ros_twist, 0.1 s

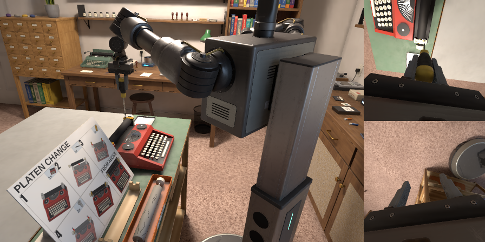R 468 -494 1021, 0 0 -100, -94 34 0, 68. L 674 183 1083, 0 0 -100, 80 60 0, 29. Base. Camera -406 722 1472, 68 -59 -44, -65 -76 2

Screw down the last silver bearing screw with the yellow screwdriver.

right_twist: {linear: {x: 0.000, y: 0.000, z: 0.000}, angular: {x: 0.00, y: 0.00, z: 0.00}}
right_gripper: {position: 0.068}
left_twist: {linear: {x: 0.000, y: -0.003, z: 0.000}, angular: {x: 0.00, y: 0.02, z: 2.18}}
left_gripper: {position: 0.000}
cmd_vel: {linear: {x: 0.000, y: 0.000}, angular: {z: 0.00}}
